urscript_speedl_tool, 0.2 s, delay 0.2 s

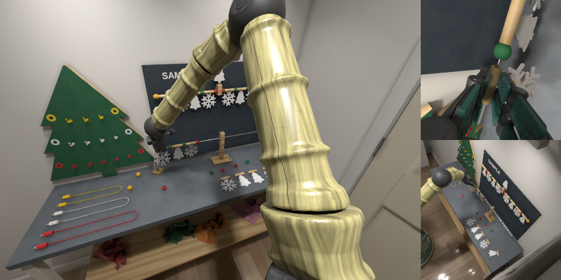R -263 469 712, -20 80 57, 26 60 -76, 15. Base. Head -41 31. Camera 652, 0 51 86, 100 0 0

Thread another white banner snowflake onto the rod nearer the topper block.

speedl(in_tool([0.015, -0.003, 0.000, 0.00, 0.00, 0.00]), a=5)
rq_move(234)
set_base([0.000, 0.000, 0.00])
set_head([0.00, 0.00])
